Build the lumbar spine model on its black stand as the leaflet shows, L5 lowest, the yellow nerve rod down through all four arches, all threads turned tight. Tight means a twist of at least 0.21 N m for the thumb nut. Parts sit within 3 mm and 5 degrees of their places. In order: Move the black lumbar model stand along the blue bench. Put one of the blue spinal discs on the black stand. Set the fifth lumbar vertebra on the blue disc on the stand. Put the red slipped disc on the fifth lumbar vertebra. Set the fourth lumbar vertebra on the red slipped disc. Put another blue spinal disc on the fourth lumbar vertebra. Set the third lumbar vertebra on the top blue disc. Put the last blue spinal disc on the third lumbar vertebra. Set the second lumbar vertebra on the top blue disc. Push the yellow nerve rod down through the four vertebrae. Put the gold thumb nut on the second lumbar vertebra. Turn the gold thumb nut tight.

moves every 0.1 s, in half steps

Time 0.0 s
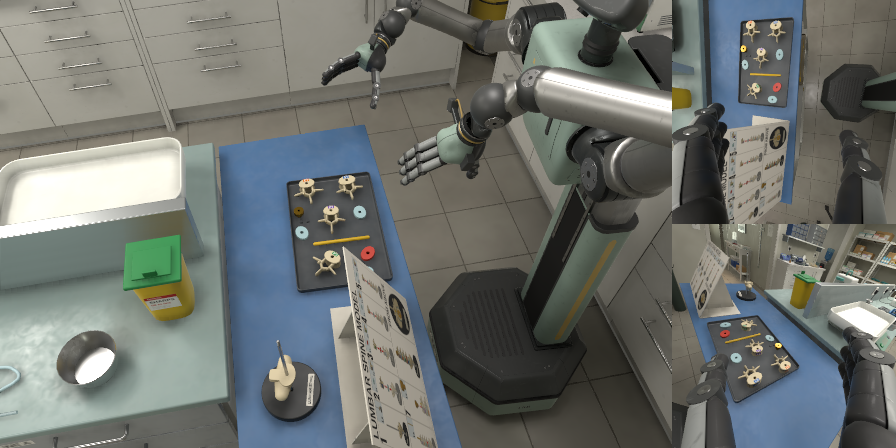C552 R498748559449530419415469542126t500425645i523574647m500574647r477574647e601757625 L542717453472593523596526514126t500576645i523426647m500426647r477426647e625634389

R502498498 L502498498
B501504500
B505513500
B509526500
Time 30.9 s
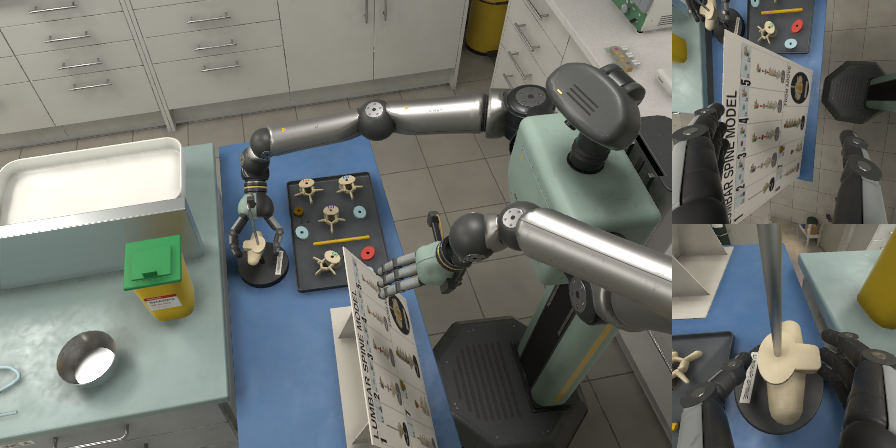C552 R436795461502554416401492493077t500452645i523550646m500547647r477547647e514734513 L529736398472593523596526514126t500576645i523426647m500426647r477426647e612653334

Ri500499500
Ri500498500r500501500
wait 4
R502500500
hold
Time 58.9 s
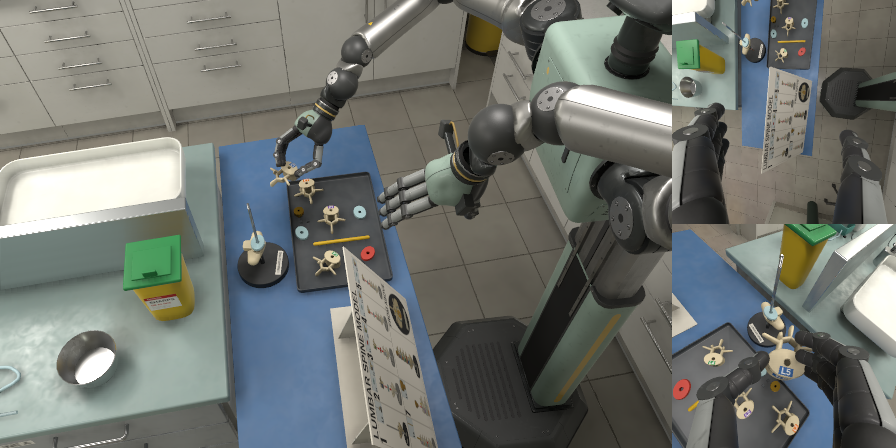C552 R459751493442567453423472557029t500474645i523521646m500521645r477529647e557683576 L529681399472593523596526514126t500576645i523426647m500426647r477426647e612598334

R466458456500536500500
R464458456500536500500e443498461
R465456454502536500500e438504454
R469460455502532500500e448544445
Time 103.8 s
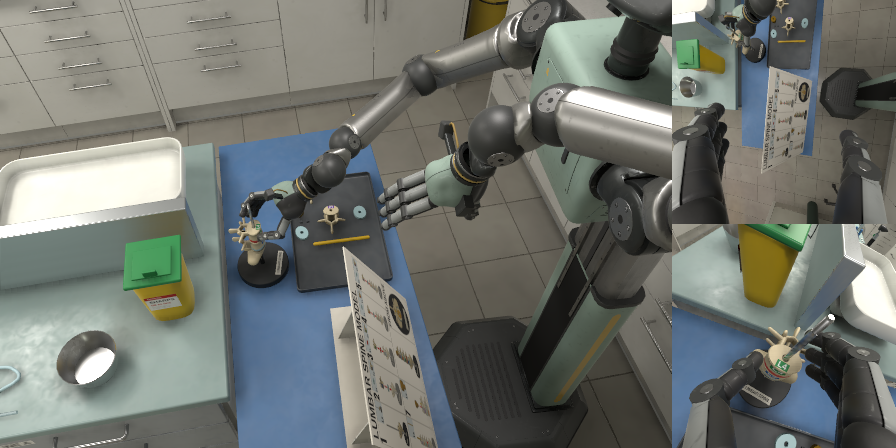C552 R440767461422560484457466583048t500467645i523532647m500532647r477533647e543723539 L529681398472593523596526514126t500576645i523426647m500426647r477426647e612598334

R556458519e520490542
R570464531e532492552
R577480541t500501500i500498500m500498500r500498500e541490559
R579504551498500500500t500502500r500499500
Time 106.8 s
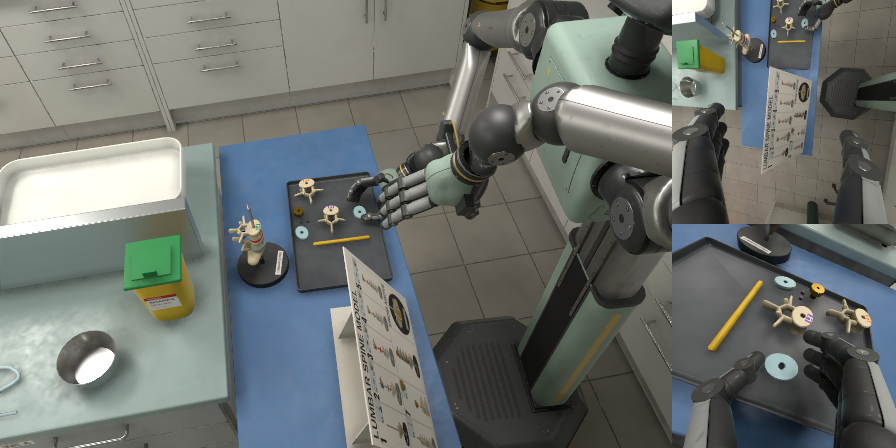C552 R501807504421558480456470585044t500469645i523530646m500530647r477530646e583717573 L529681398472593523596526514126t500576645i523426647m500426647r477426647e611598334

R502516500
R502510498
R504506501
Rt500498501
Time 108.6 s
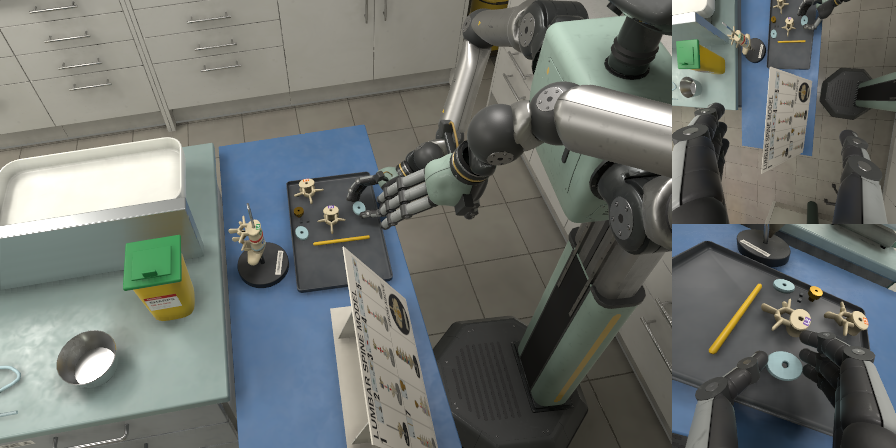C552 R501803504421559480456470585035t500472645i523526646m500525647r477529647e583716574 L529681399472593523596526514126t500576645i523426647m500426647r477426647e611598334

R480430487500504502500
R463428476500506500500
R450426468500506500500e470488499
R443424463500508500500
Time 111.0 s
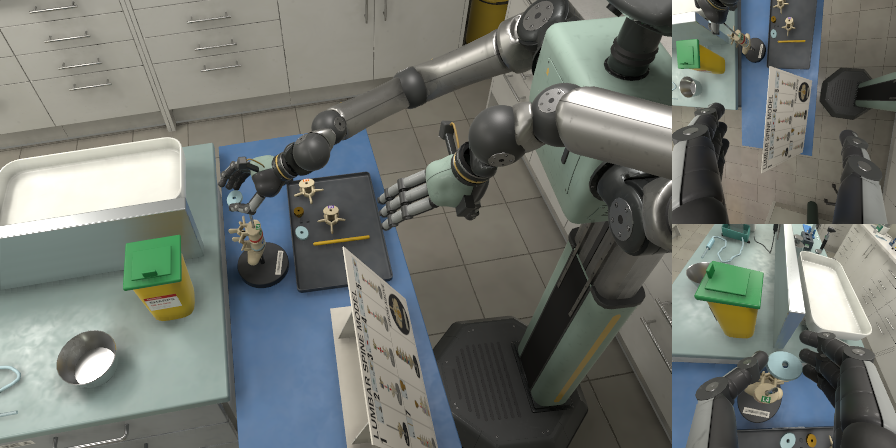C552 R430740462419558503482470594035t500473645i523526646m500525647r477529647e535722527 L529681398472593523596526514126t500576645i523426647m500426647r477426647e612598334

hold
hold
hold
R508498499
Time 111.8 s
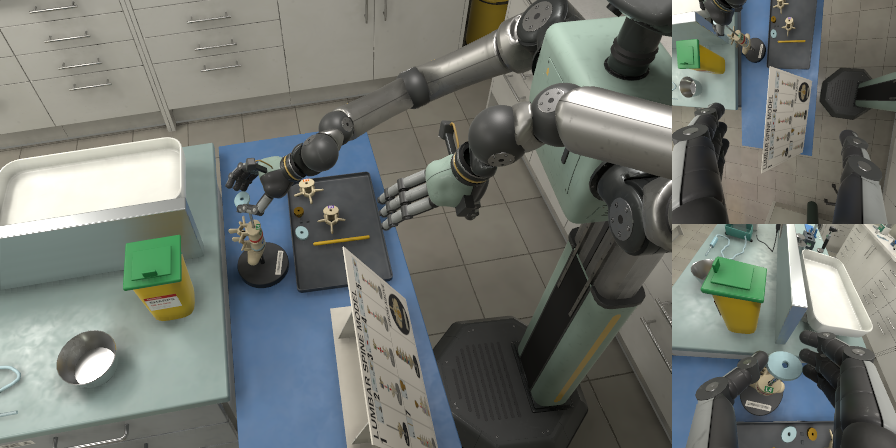C552 R435741461419558502480470593035t500473645i523526646m500525647r477529647e537724528 L529681398472593523596526514126t500576645i523426647m500426647r477426647e612598334

R520508499e502496512
R512510500500498500500e501498508
R506518499e501500506
R502526500
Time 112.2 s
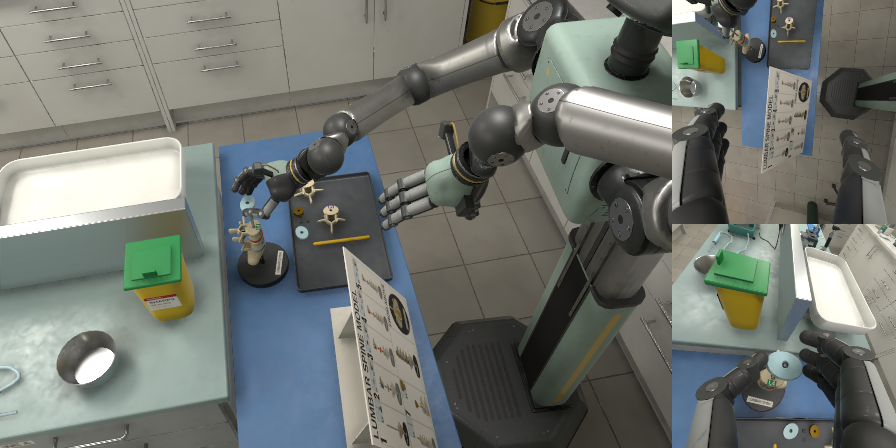C552 R437745461419558501479470593035t500473645i523526646m500525647r477529647e538723531 L529681398472593523596526514126t500576645i523426647m500426647r477426647e612598334

R502534502
R504546503
R504554501
R502558502
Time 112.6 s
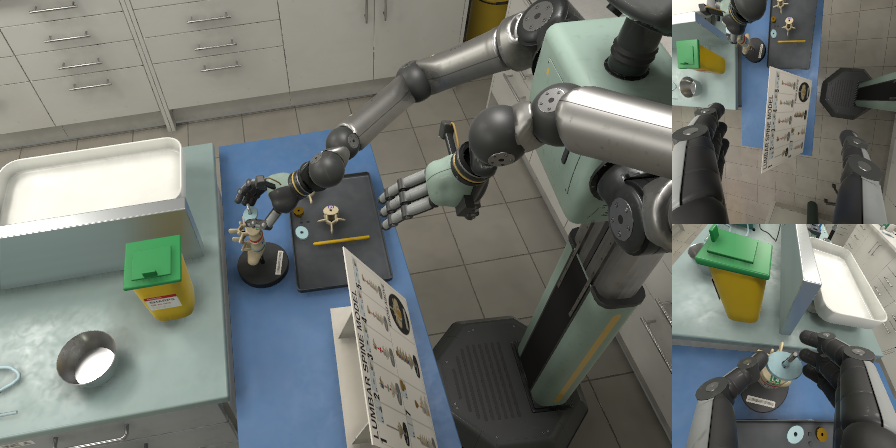C552 R437756461419559501479470593035t500473645i523526646m500525647r477529647e538722533 L529681398472593523596526514126t500576645i523426647m500426647r477426647e612598334

R502552502
R502542500
R504532501e494494499
R504518501e494494499
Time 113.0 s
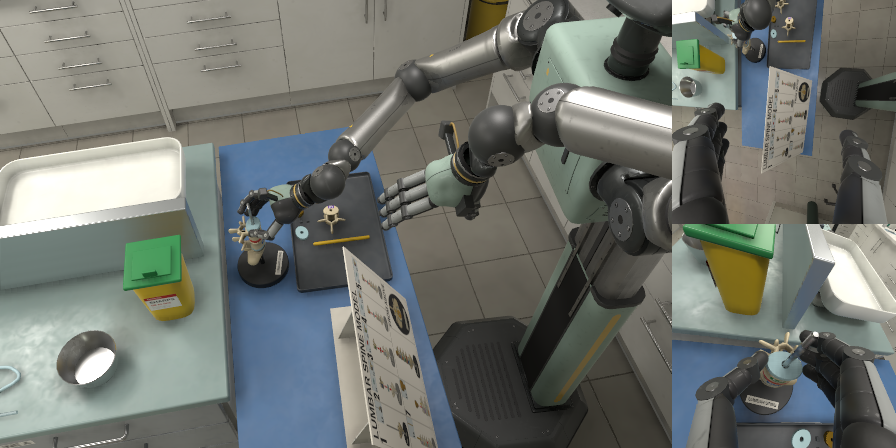C552 R437765461419558501479470593035t500473645i523526646m500525647r477529647e538722533 L529681398472593523596526514126t500576645i523426647m500426647r477426647e612598334

R502508502e498498498
Re501502496
R504500501t500501500r500498500
Rr500499500
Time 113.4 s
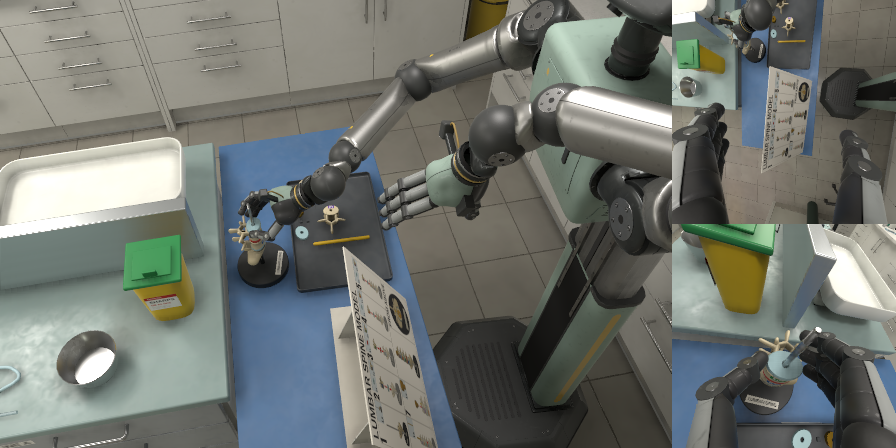C552 R437765461419559501479470593035t500472645i523526646m500525647r477530647e538722533 L529681398472593523596526514126t500576645i523426647m500426647r477426647e612598334

Rt500499500r500501500
Ri500501500m500501500
Rt500498500i500502500m500502500r500501500
Rr500501500
Rt500496500i500504500m500504500r500503500
Rt500495500i500504500m500505500r500504500
Rr500502500
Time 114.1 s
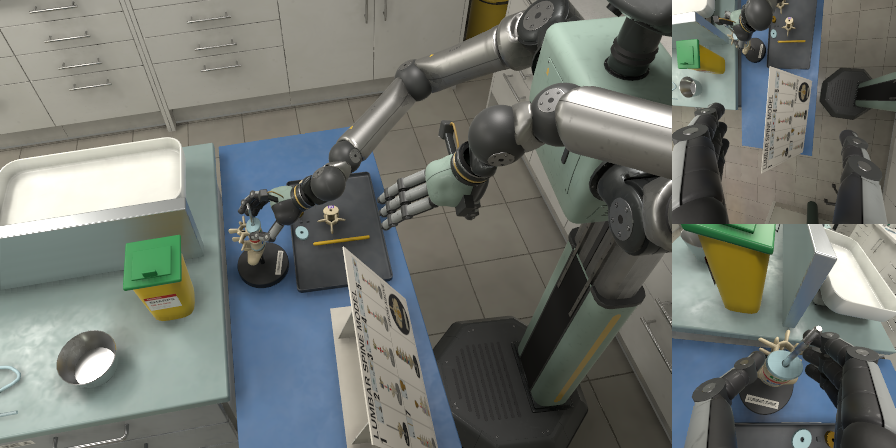C552 R437766461419559501479470593044t500468645i523531646m500530647r477533647e538722533 L529681398472593523596526514126t500576645i523426647m500426647r477426647e612598334

Ri500502500m500503500
Rr500499500
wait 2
R508488501
R520478501
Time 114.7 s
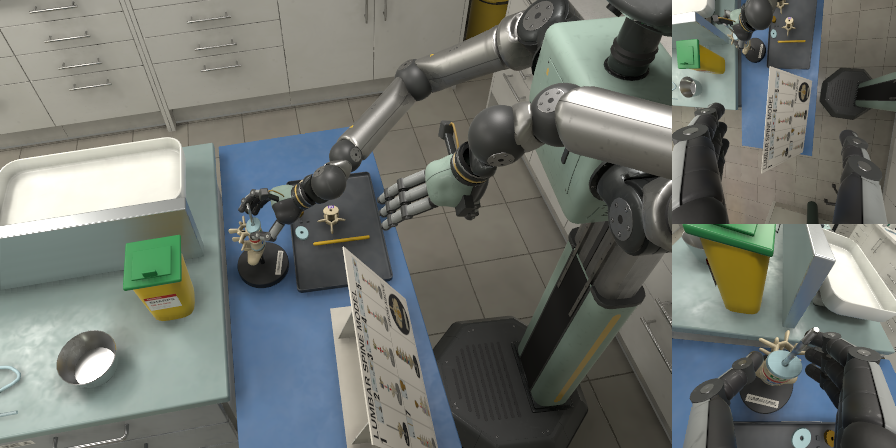C552 R438764461419558501479470593048t500466645i523532646m500532647r477532647e538722533 L529681398472593523596526514126t500576645i523426647m500426647r477426647e612598334

R540466506
R555458511500498500500t500502500i500499500m500498500r500497499
R559462526500490500500m500499500r500498499
R553478539500482498500e543502560
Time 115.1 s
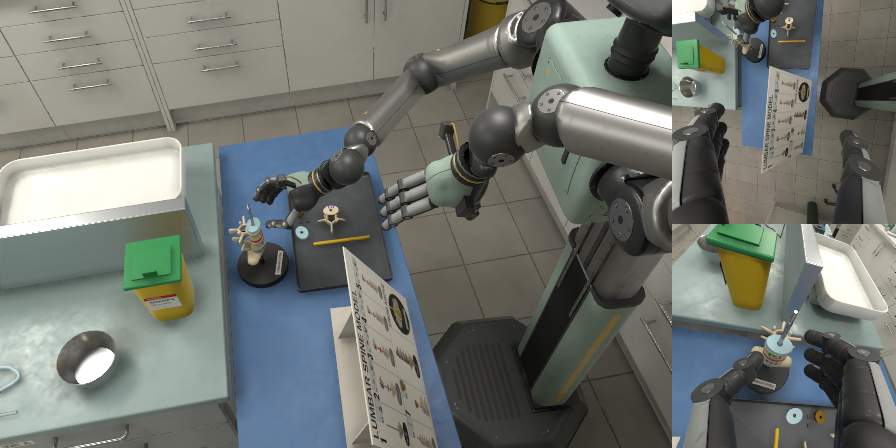C552 R449757464419559497474470592046t500468645i523531646m500531647r477530646e543723541 L529681398472593523596526514126t500576645i523426647m500426647r477426647e612598334

R536500554501474496500t500502500i500498500m500498500r500499500
R520516566503466496500i500499500m500499500
R515524573503462496500m500499500
R514526575501460494500i500499500m500499500
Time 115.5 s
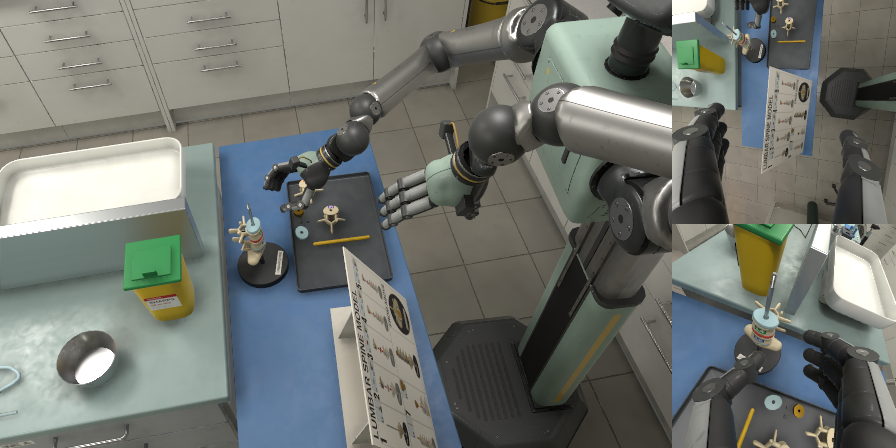C552 R454760478424561478451469582043t500469645i523530646m500530647r477530646e554719557 L529681398472593523596526514126t500576645i523426647m500426647r477426647e612598334

R515524573501460494500
R515524571503462494500e528448555
R515526571503462494500
R513524569503460496500
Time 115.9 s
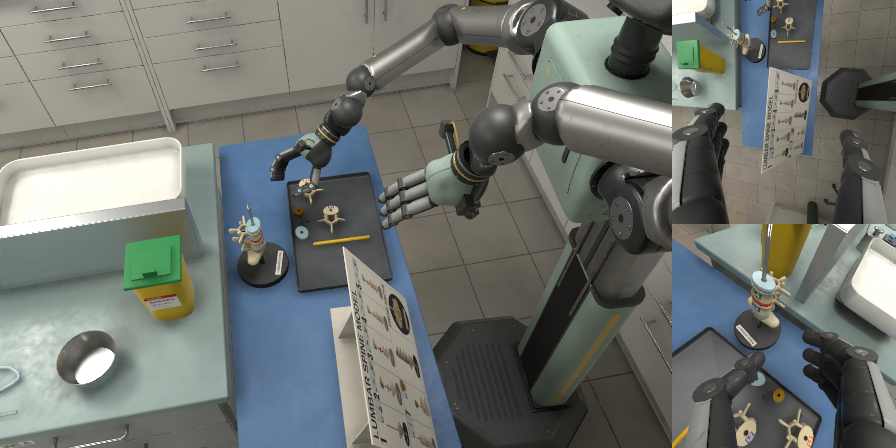C552 R457766493436564459429470564043t500469645i523529646m500529647r477530646e562709569 L529681399472593523596526514126t500576645i523426647m500426647r477426647e612598334

R512528567503460496500
R512534565503462496500
R513538561503462496500
R511538556505460497500
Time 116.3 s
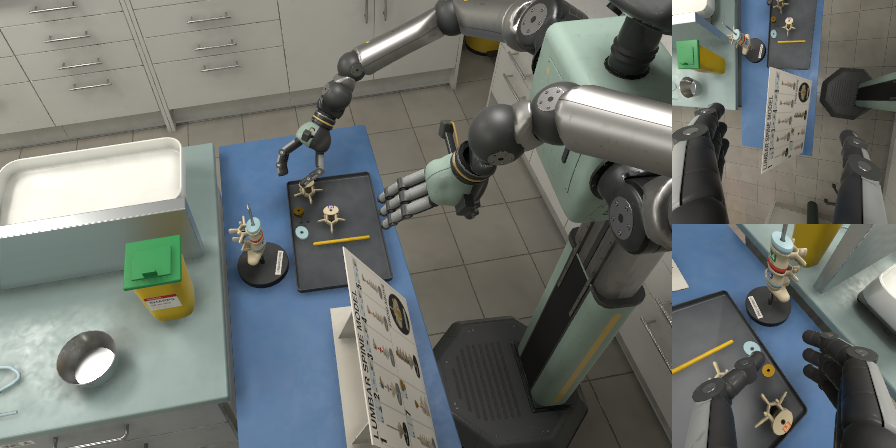C552 R459774507451567444413470540043t500469645i523529646m500529647r477530646e563704573 L529681399472593523596526514126t500576645i523426647m500426647r477426647e612598334

R510538554505460497500
R512540553505460497500
R512540553504462499500
R512540553504464499500
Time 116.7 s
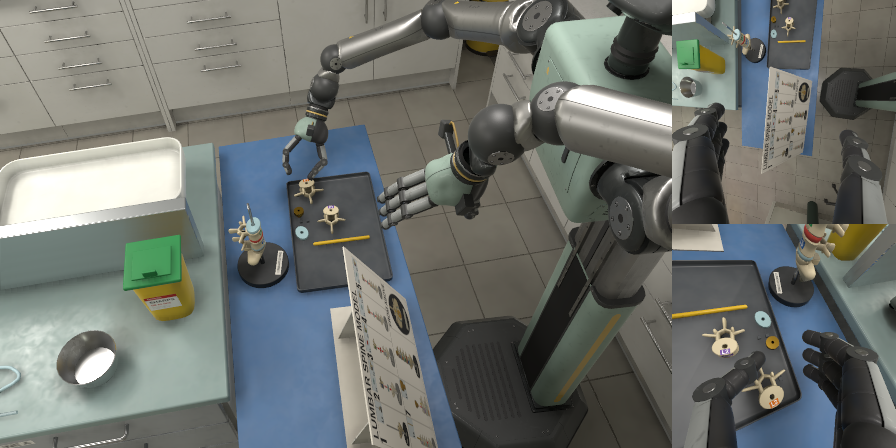C552 R462783519471569434405470511043t500469645i523529646m500529647r477530646e555703568 L529681399472593523596526514126t500576645i523426647m500426647r477426647e612598334

R511542546504468499500
R508548538504472499500
R507552530504478499500
R504550523504484501500e434508417
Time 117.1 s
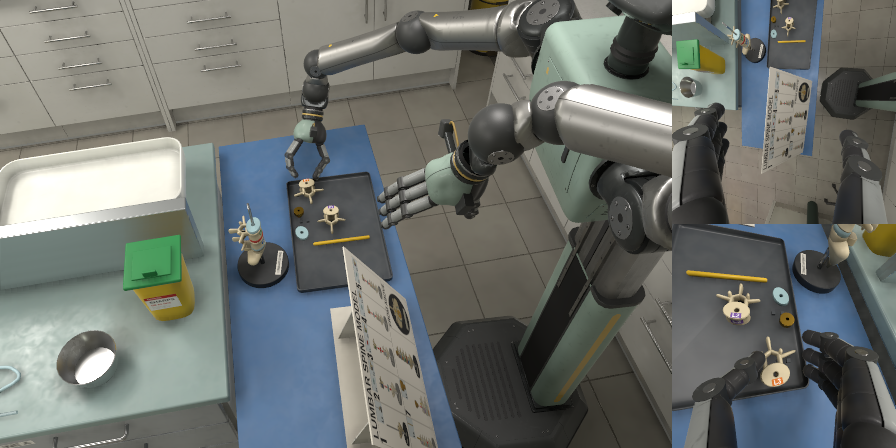C552 R464795527484570431405471493043t500469645i523529646m500529647r477530646e540703554 L529681399472593523596526514126t500576645i523426647m500426647r477426647e612598334

R503540517504490501500e454512432
R504522513504494501500e472512449
R505508507e487508470
hold
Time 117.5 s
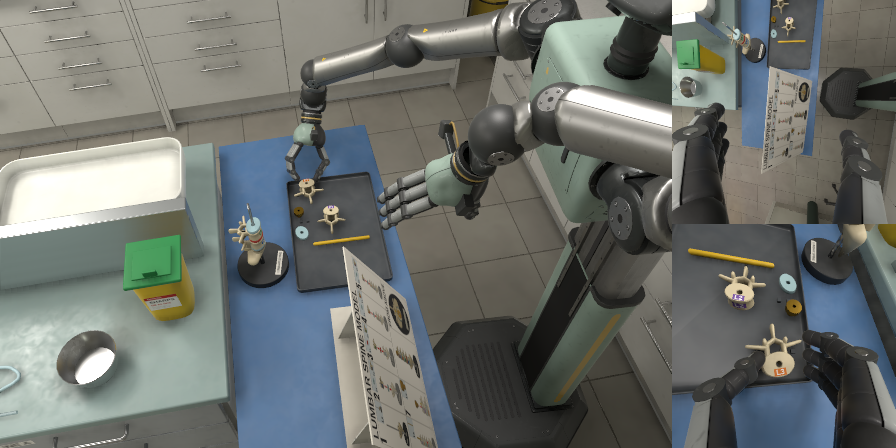C552 R464800529487572431405471488043t500469645i523529646m500529647r477530646e533705544 L529681398472593523596526514126t500576645i523426647m500426647r477426647e612598334

R505500497
hold
hold
R503500496
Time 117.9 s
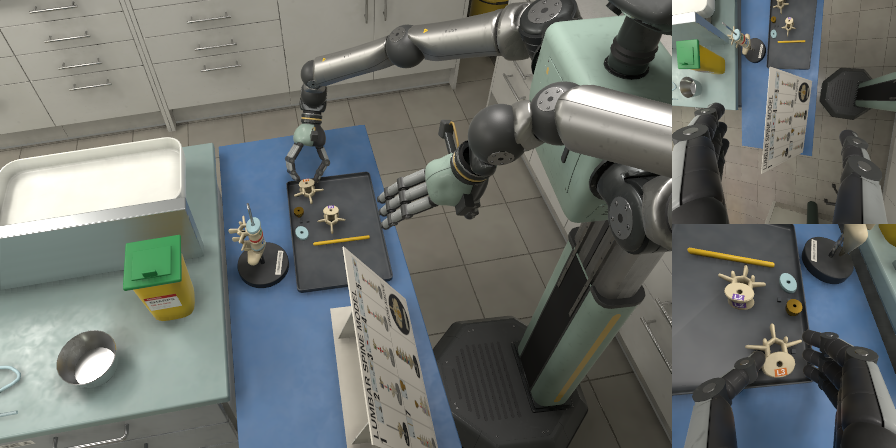C552 R464800529487572432405471488043t500469645i523529646m500529647r477530646e533705544 L529681399472593523596526514126t500576645i523426647m500426647r477426647e612598334

R505506497
R507512497
R507516497
R505516497
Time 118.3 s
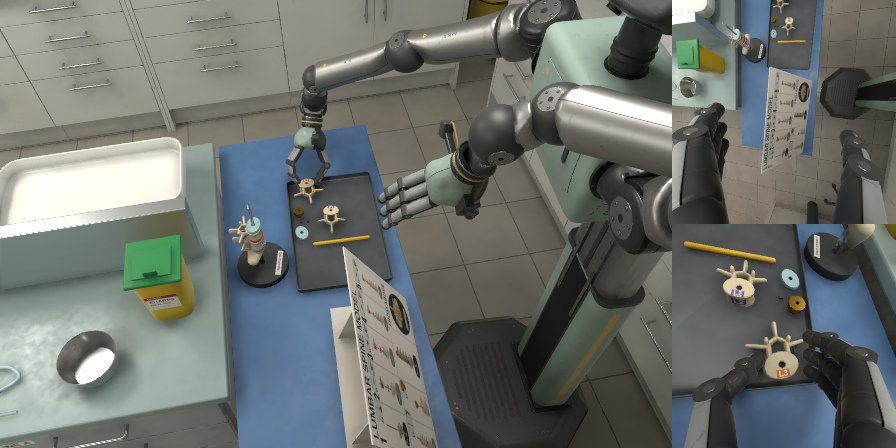C552 R464803528487572431405471488043t500469645i523529646m500529647r477530646e533707542 L529681399472593523596526514126t500576645i523426647m500426647r477426647e612598334

R505516497
R502508498
R502502498
hold
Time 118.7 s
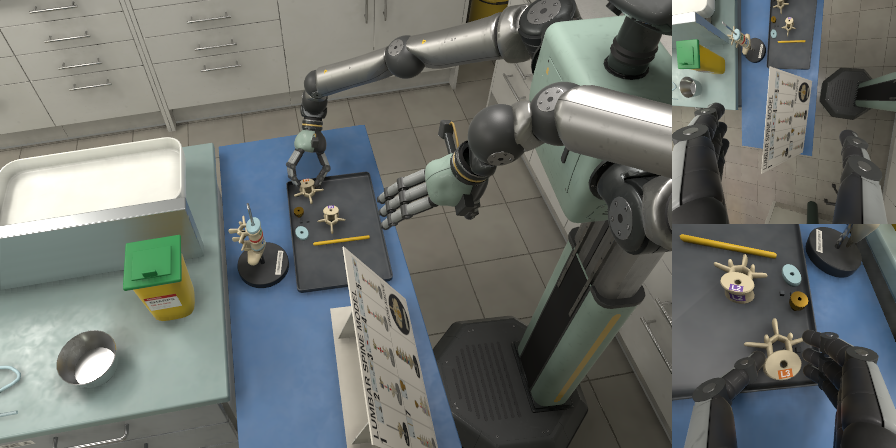C552 R464806528487572432405471488043t500469645i523529646m500529647r477530646e533709539 L529681399472593523596526514126t500576645i523426647m500426647r477426647e612598334

hold
Rt500502500i500499500m500498500r500499500
R504498499t500505500i500495500m500495500r500495500
Rt500505500i500492500m500495500r500492500
Rt500505500i500495500m500495500r500495500
Rt500505500i500495500m500495500r500495500
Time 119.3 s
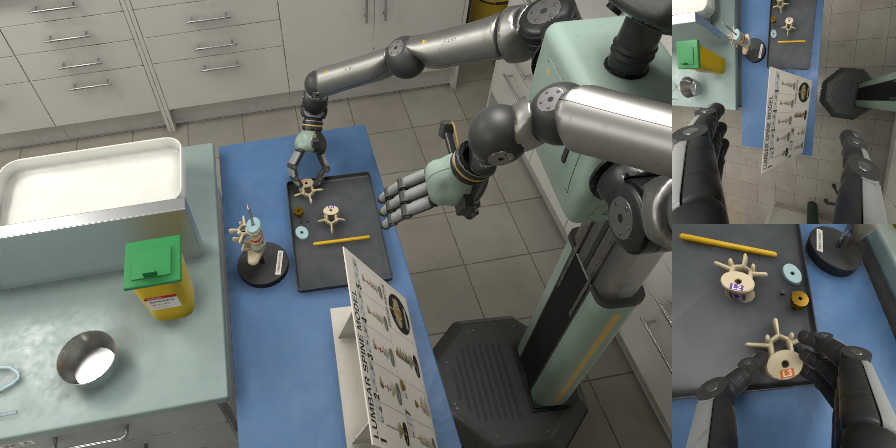C552 R464806528487572432405471489034t500473645i523523646m500524647r477525647e533710539 L529681399472593523596526514126t500576645i523426647m500426647r477426647e612598334

Rt500501500i500496500m500495500r500501500
Rt500503499i500499500m500499500r500498500
Rt500506498i500499499m500499499r500496499
Rt500508497i500499499r500494498
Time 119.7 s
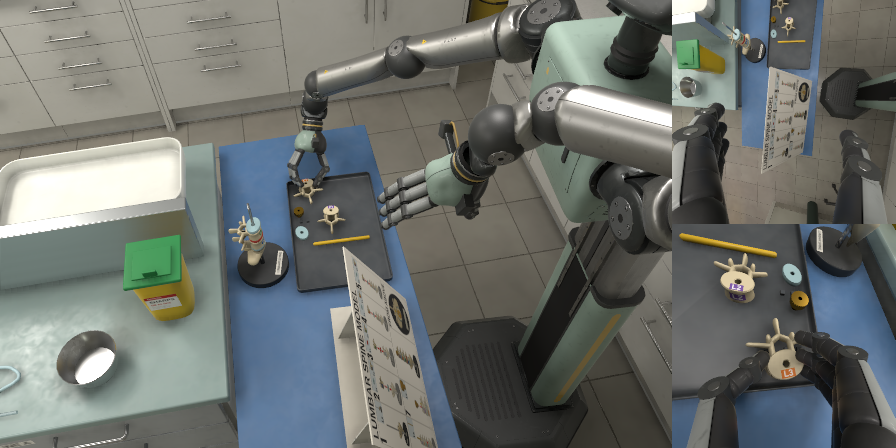C552 R464806528487572432405471488028t500475645i523521646m500521646r477525647e533710539 L529681399472593523596526514126t500576645i523426647m500426647r477426647e612598334

Rt500508498i500497499m500498499r500493498
Ri500498500m500497499r500492498
hold
hold
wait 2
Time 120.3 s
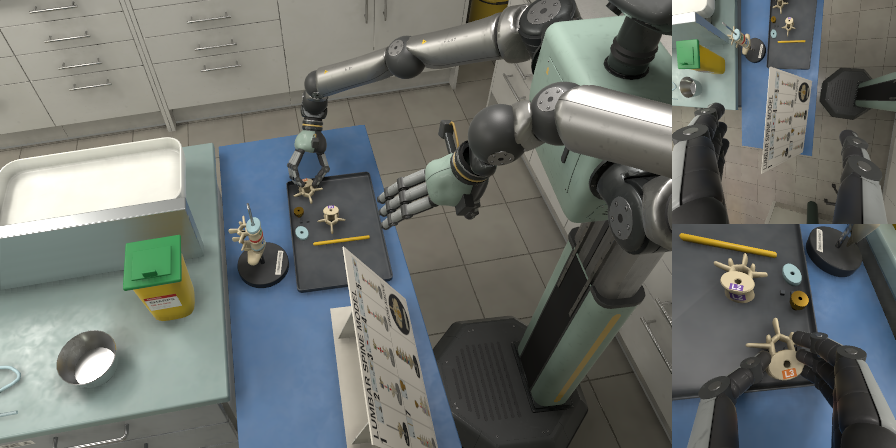C552 R464806528487572432405471488027t500476645i523518646m500521646r477525647e533710539 L529681399472593523596526514126t500576645i523426647m500426647r477426647e612598334

R505494495
hold
hold
hold
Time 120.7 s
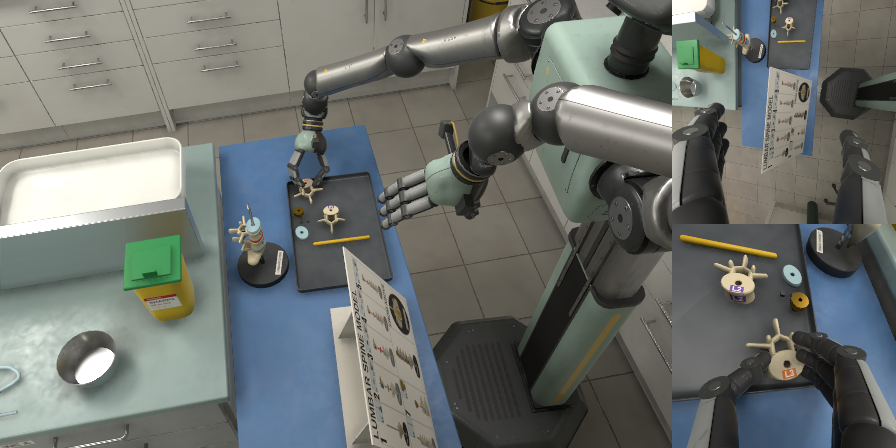C552 R464806528487572432405471488027t500476645i523518646m500521646r477525647e533709540 L529681399472593523596526514126t500576645i523426647m500426647r477426647e612598334

R504492499
R504486499
R504470499500502500500
R505458497
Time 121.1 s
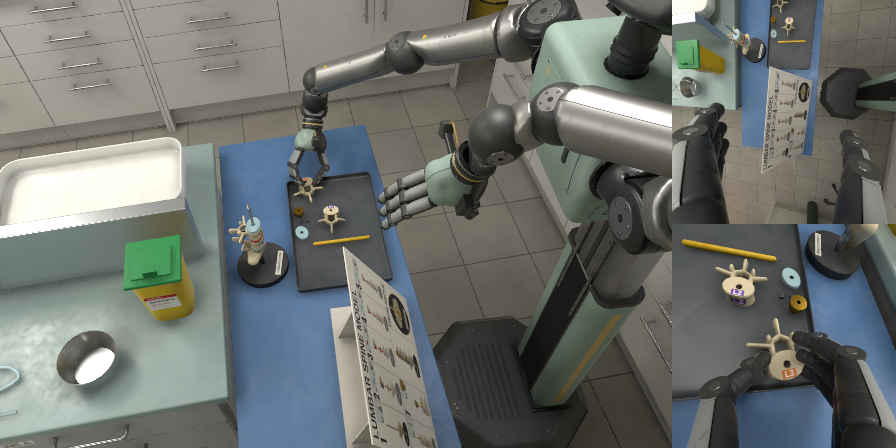C552 R464803528486572432405471489027t500476645i523518646m500521646r477525647e533707542 L529681398472593523596526514126t500576645i523426647m500426647r477426647e612598334

R504450490500506500500e527476561
R501446484500512500500e550484579
R496440477500520500500e566496581
R491440466500528500500e572508568
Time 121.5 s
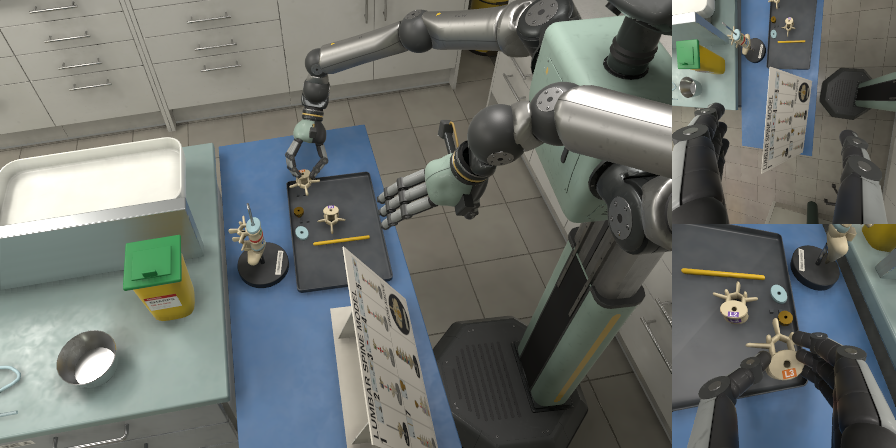C552 R463792525480572434404471498027t500476645i523518646m500521646r477525647e544704558 L529681399472593523596526514126t500576645i523426647m500426647r477426647e612598334

R486440461500534500500
R480440458500538502500
R481442456500538502500
R481442456498540502500
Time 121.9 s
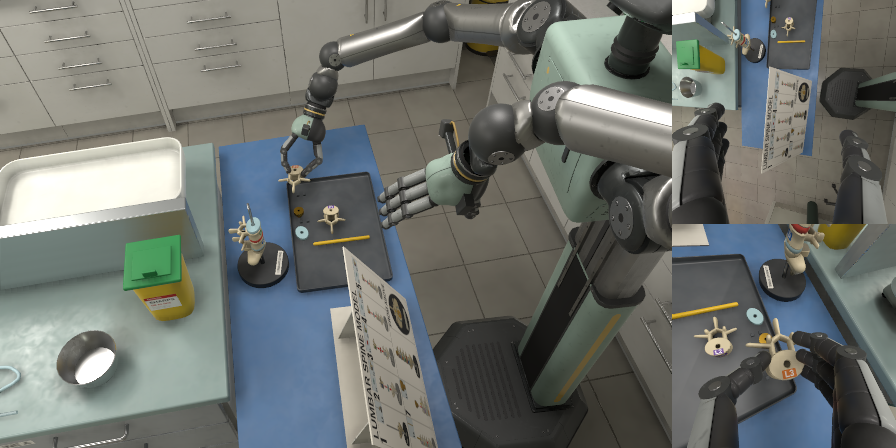C552 R458779517463573442407471523027t500476645i523518646m500521646r477525647e557705568 L529681399472593523596526514126t500576645i523426647m500426647r477426647e612598334

R482442459498538502500
R482442459500538502500
R483444457500538500500
R483446457500538500500
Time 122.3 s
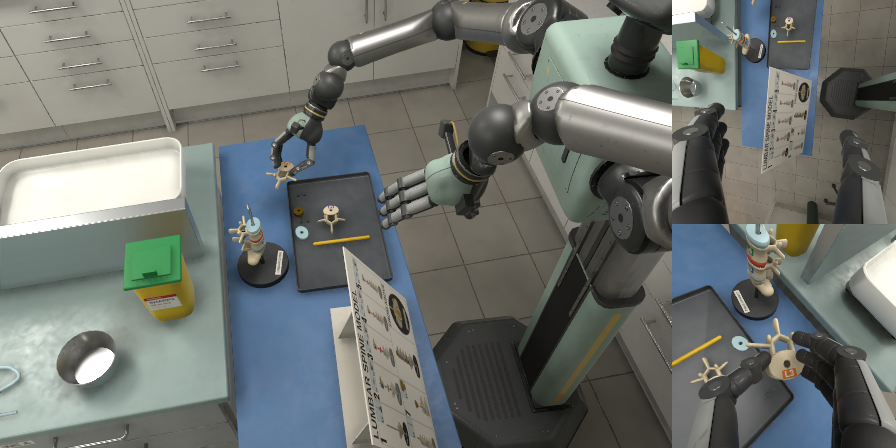C552 R454767509447572455418471549027t500476645i523518646m500521646r477525647e560706570 L529681399472593523596526514126t500576645i523426647m500426647r477426647e612598334

R482448459500538502500
R481450456500538502500
R480450458500538500500
R481452456500538500500
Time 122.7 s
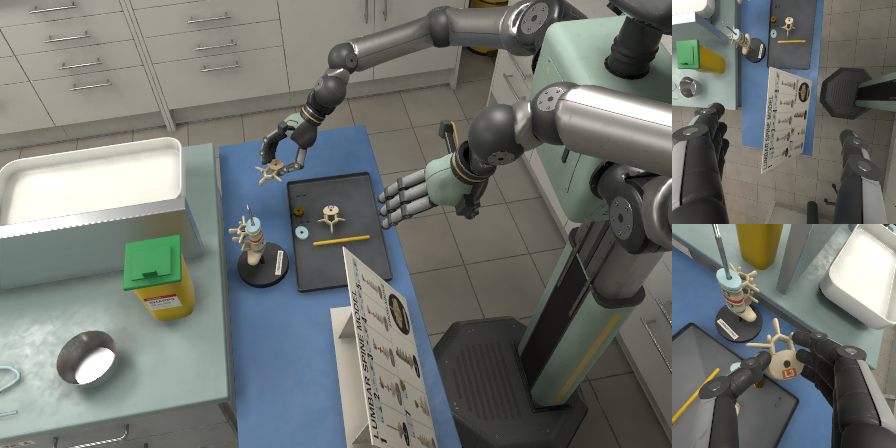C552 R449756500436572471436471571027t500476645i523518646m500521646r477525647e556708566 L529681399472593523596526514126t500576645i523426647m500426647r477426647e612598334

R482454459502538500500
R482454459502538500500
R480454458502538500500e441524424
R480452458502538500500e444544396
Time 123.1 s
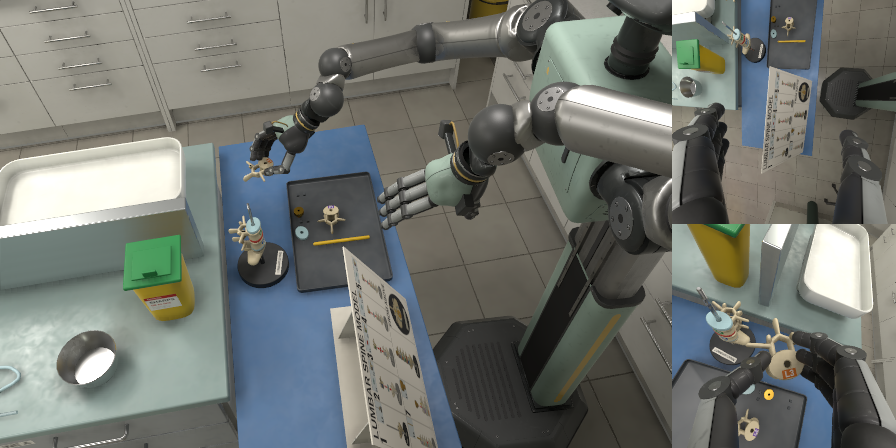C552 R444747492431572491459471586027t500477645i523518646m500521646r477525647e545712553 L529681399472593523596526514126t500576645i523426647m500426647r477426647e612598334

R480452458500538500500e453568361
R482458459500536500500e465570340
R481468452502536500500e472546346
R475474443502538498500e468512380
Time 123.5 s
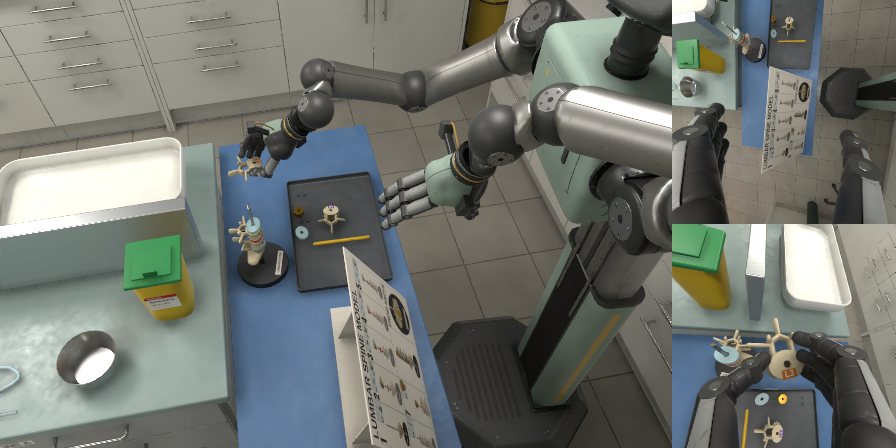C552 R439738484431572510484472595027t500476645i523518646m500521646r477525647e536725522 L529681398472593523596526514126t500576645i523426647m500426647r477426647e612598334

R470484432502538498500t500505499r500491498e463478417
R466494424502536500500e454454444
R468502434502530500500e458450459
R475502452502522502500e469458467
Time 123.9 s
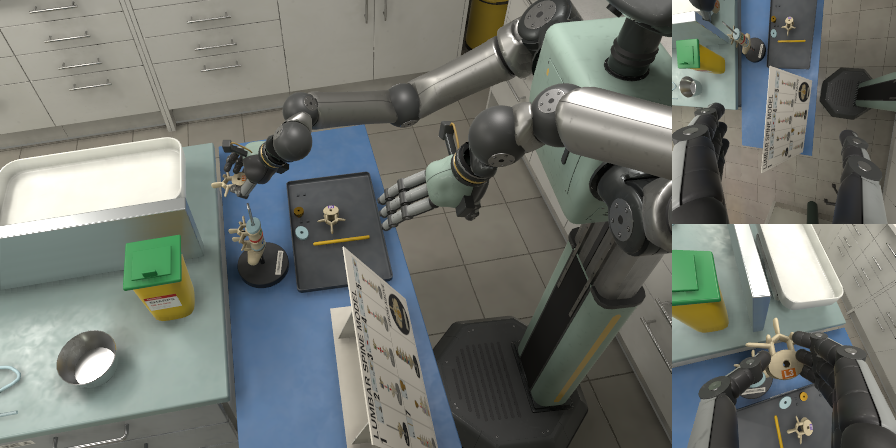C552 R431736469437572528509471595027t500476645i523518646m500521646r477525647e528718507 L529681398472593523596526514126t500576645i523426647m500426647r477426647e612598334

R486502473500514502500e483474481
R496500489
hold
hold
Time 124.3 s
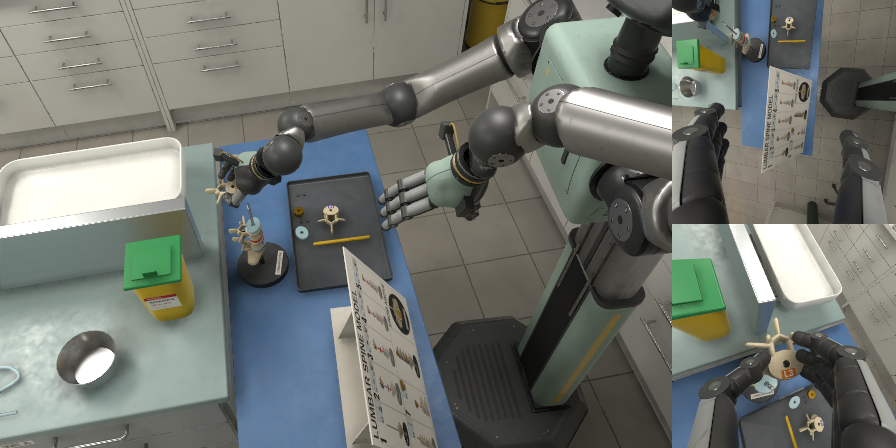C552 R429736465438572532515471595027t500476645i523518646m500521646r477525647e526715504 L529681398472593523596526514126t500576645i523426647m500426647r477426647e612598334

hold
hold
hold
R501500504
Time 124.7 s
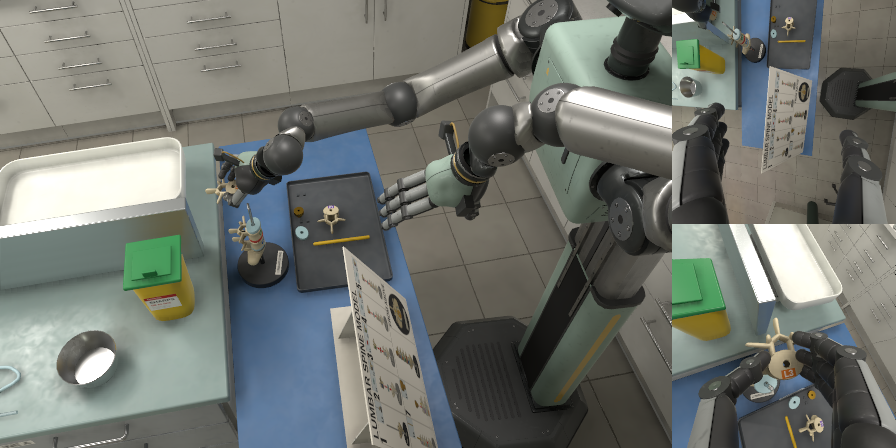C552 R429737465438572531515471595027t500476645i523518646m500521646r477525647e526715504 L529681398472593523596526514126t500576645i523426647m500426647r477426647e612598334

R501500504
hold
hold
R506498499
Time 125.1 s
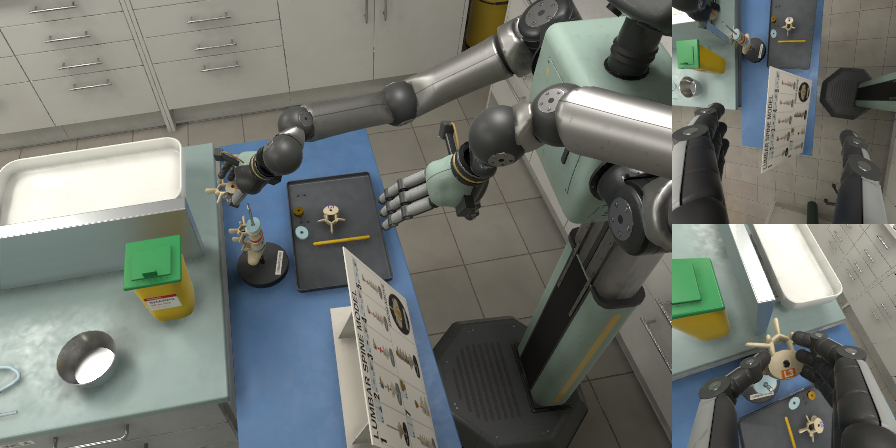C552 R429737465438572531515471595027t500476645i523518646m500521646r477525647e526715505 L529681398472593523596526514126t500576645i523426647m500426647r477426647e612598334

R513500496502502500500
R522504489502504500500
R529506484502504500500e509516493
R529506484502504498500e511516496
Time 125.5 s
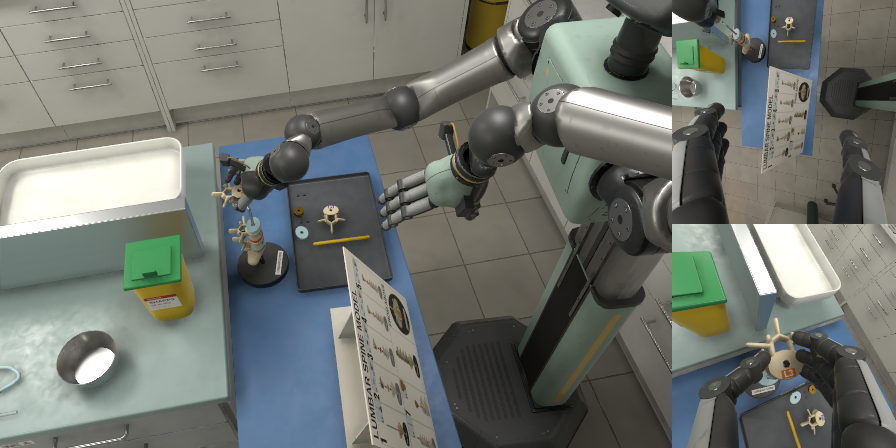C552 R433738463439572534517470594027t500476645i523518646m500521646r477525647e528718504 L529681398472593523596526514126t500576645i523426647m500426647r477426647e612598334

R526510488502504498500e507510497
R517510495
R509516497
R504522501
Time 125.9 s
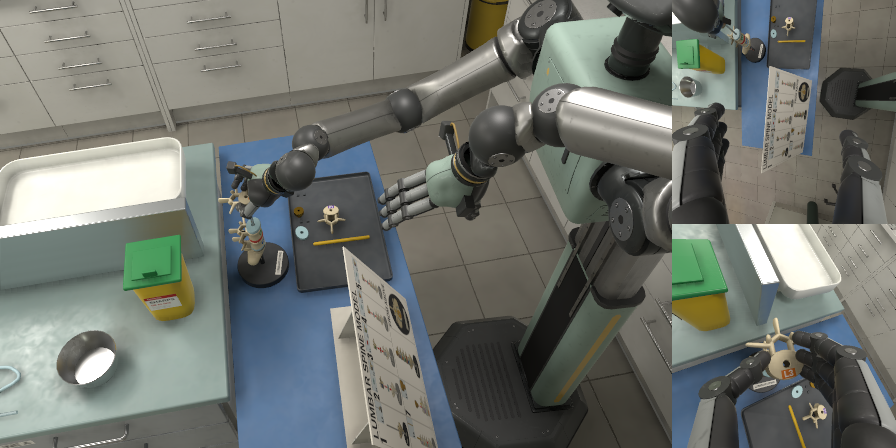C552 R436741461440572536518469593027t500476645i523518646m500521646r477525647e529720503 L529681398472593523596526514126t500576645i523426647m500426647r477426647e612598334

R504528503
R504542503e506508513
R502552502e508510515
R504556503
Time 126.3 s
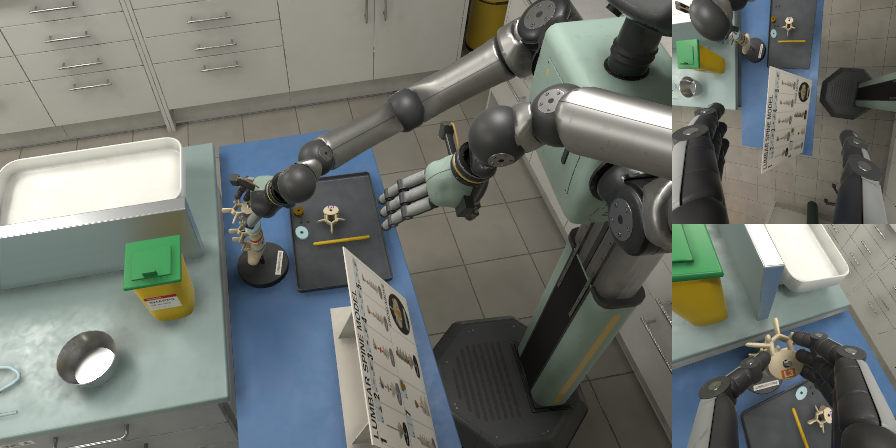C552 R436751461440572536518469593027t500476645i523518646m500521646r477525647e530722506 L529681398472593523596526514126t500576645i523426647m500426647r477426647e612598334

R504552503
R504542503
R504530503
R504518503
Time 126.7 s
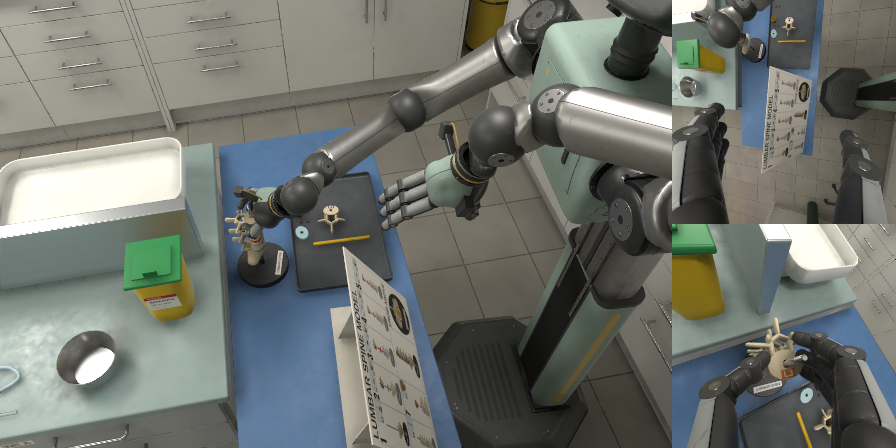C552 R436760461440572536518469593027t500476645i523518646m500521646r477524647e531723507 L529681398472593523596526514126t500576645i523426647m500426647r477426647e612598334

R502510502
hold
R504502501t500505499m500498500r500494499
Rt500501500m500499500r500498500
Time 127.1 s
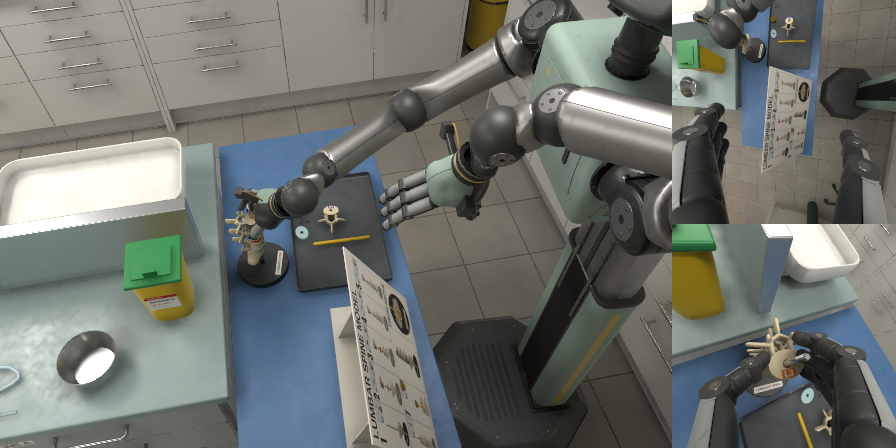C552 R436761461440572535518469593028t500476645i523518646m500521646r477525647e531723507 L529681398472593523596526514126t500576645i523426647m500426647r477426647e612598334

Rt500499500m500501500r500501500
Ri500501500
Rt500499500i500502500m500501500
Rt500499500m500502500r500501500
Rt500496500i500504500m500504500r500503500
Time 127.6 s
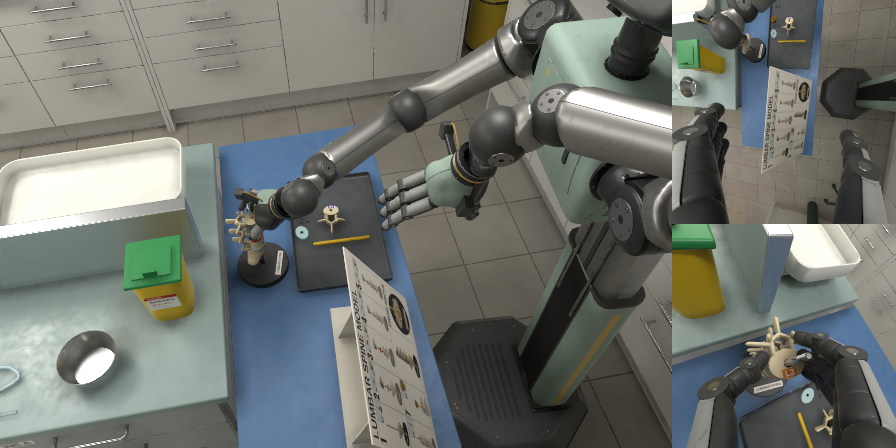C552 R436761461440572536518469593031t500474645i523520646m500523646r477527647e531723507 L529681398472593523596526514126t500576645i523426647m500426647r477426647e612598334

Rt500492500i500509501m500509500r500507500
Rt500493500i500509501m500510500r500505500
Rt500496500r500502500
Rt500499500i500504500m500502500r500499500
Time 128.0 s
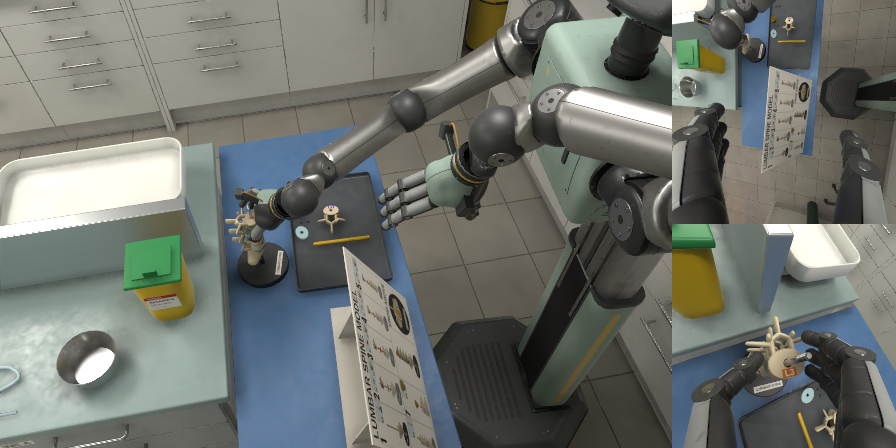C552 R436761461440572536518469593047t500468645i523529647m500532646r477531647e531723507 L529681398472593523596526514126t500576645i523426647m500426647r477426647e612598334

Rm500499500
hold
R502498502
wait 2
R508488499
R517478495
